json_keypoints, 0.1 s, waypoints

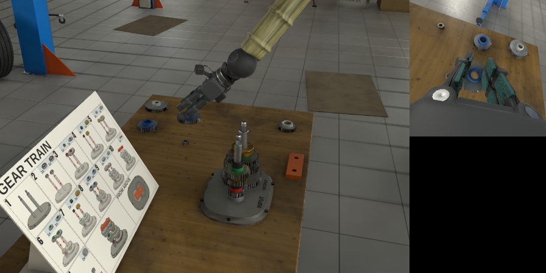R 891 -415 97, 69 -20 -69, -29 -96 -1, 30. Base. Camera 885 858 688, -3 -88 -48, -100 4 1
{"arm": {"points": [807.3, -391.1, 180.3, 897.6, -391.4, 97.5, 883.4, -438.8, 97.0]}, "base": [0.0, 0.0, 0.000]}

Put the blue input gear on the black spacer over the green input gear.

{"arm": {"points": [787.5, -305.7, 237.4, 875.7, -311.0, 154.1, 865.3, -346.8, 153.6]}}
